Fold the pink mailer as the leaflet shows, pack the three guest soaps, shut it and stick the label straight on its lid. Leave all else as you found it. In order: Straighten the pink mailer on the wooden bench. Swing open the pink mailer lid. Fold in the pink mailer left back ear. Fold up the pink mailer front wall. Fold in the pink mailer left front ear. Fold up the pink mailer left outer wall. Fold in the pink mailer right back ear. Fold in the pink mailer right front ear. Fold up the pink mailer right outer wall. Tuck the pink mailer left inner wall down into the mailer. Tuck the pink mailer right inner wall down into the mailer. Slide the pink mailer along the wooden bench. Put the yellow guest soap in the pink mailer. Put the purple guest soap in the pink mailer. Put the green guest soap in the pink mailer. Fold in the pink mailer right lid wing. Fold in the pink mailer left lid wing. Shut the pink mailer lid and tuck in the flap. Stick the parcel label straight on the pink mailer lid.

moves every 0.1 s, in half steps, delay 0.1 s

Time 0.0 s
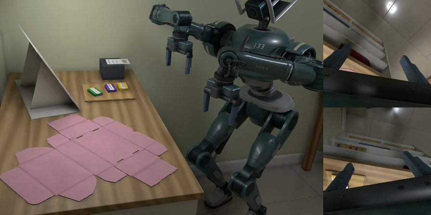C526 R528629613500600500566500425110e504586685 L562640526500600500566500424110e636595526

hold
R500494500 L500494500
R500480500e500482500 L500480500e500482500
R500464500e500464500 L500464500e500464500
R500452500e500452500 L500452500e500452500
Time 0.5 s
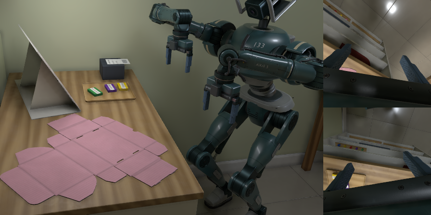C526 R528626613500600500566500425110e504585685 L562637526500600500566500424110e636594526

R500452500e500452500 L500452500e500452500
R500454500e500454500 L500454500e500454500
R500468500e500462500 L500468500e500462500
R500486500 L500486500
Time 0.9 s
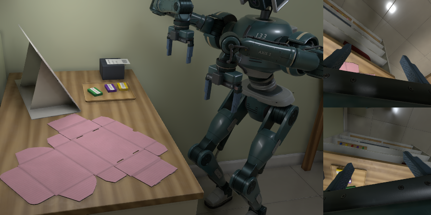C526 R528616613500600500566500425110e504575685 L562627526500600500566500424110e636584526

hold
hold
hold
hold
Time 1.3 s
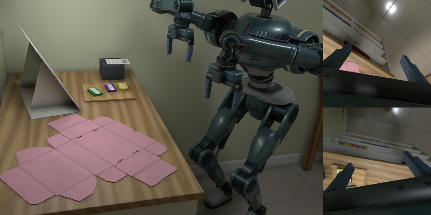C526 R528615613500600500566500425110e504573685 L562627526501600500566500424110e636581526

hold
B501502499
B502505496
B504509493
B505513490
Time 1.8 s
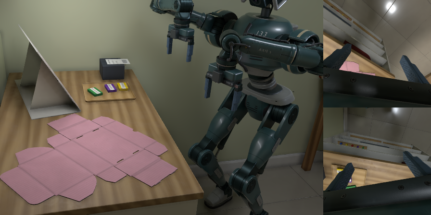C526 R528615613500600500566500425110e505573684 L562626526500600500565500424110e636581525

B507517488
B509521485
B510524482
B511527480
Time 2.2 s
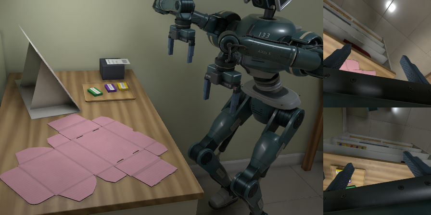C526 R529615610500600499564500423110e508573682 L560626522500600500563500422110e634581518

B512529478
B514532476
B515534474
B516536473
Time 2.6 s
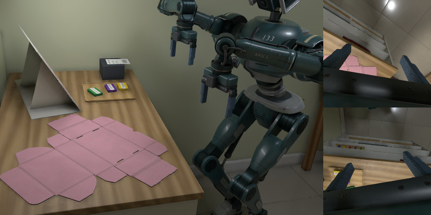C526 R531615603500600499558500419110e515573677 L556626513501600500557500418110e629581505

B516537472
B517538471
B517539471
B517540470
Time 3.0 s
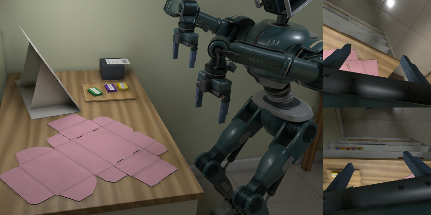C526 R532615595500600500551500414110e522573669 L549626503501600500551500414110e622581489

B517540470
B517540470
B517539471
B516537472
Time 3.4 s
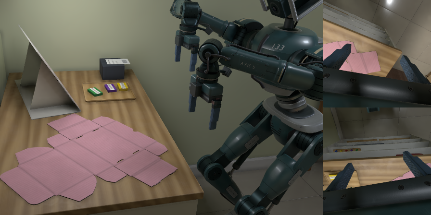C526 R533615586500600500544500410110e529573661 L542626493501600500543500410110e614581473

B516536473
B515534474
B514532476
B512529478
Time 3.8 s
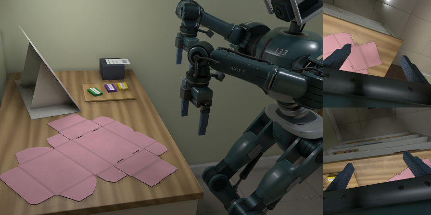C526 R533615578500600500537500407110e535573653 L535626485501600500536500407110e604581458

B511527480
B510524482
B509521485
B507517488
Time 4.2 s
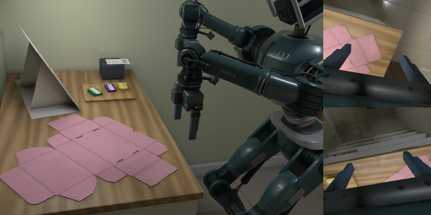C526 R532615571500600500531500405110e539573646 L528627478501600500530500405110e596581448

B505513490
B504509493
B503505496
hold
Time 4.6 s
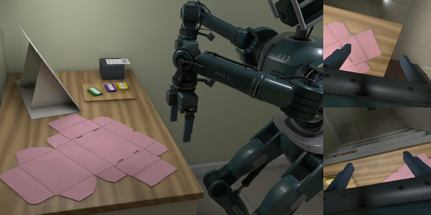C526 R532615568500600500528500404110e541573643 L525626475501600500527500404110e592581443

hold
hold
hold
hold
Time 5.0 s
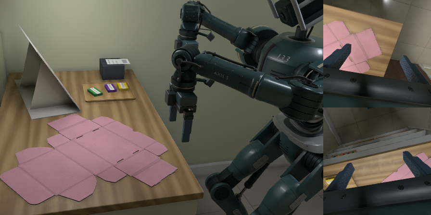C526 R532615568500600500528500404110e541573642 L525626475501600500527500404110e592581442

hold
L500500500498502501500
L496500497496504502500
L496500495493506503500
L492500493490508507500
L491500491486512509500
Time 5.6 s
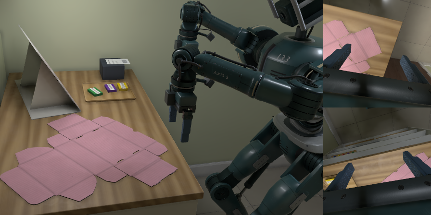C526 R532615568500600500528500404110e541573642 L524627474499600497524498403110e592581443

L488498488483514510500
L485496487478518510500e498504501
L482494486475520512500
L480490485472524515500
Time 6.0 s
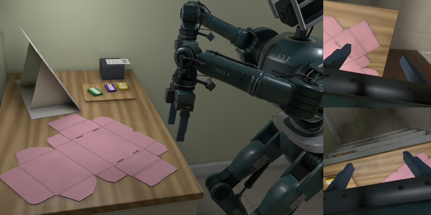C526 R532615568500600500528500404110e541573642 L522626472491599486515487402110e592581443

L475484485468526517500
L472478487466528518500e497496504
L469472490463532520500e496504502
L466464494459534521500e498502501
